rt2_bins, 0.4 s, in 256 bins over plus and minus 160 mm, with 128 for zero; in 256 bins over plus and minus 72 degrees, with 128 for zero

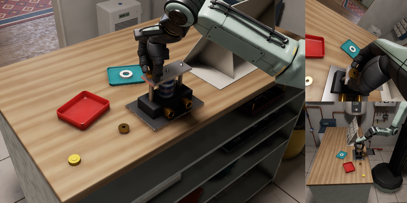R 630 82 149, -1 1 -100, 83 -55 -1, 31, tips 19 31 149, 31 81 150, 8 81 149, -14 48 80. Camera 208 685 628, 45 -64 -62, -81 -58 2

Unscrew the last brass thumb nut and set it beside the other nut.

0 128 128 128 128 128 66 210 128 133 128 128 124 128 128 122 129 128 128 128
